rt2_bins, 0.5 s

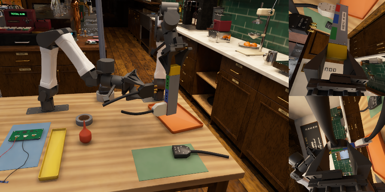R 380 99 207, 58 81 0, -4 4 -100, 54. L 355 238 273, 54 10 -84, -17 98 1, 50. Camera 1143 -135 565, -86 28 -43, 29 96 4

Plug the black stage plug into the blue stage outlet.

0 126 128 122 125 124 129 104 128 127 128 127 129 127 120
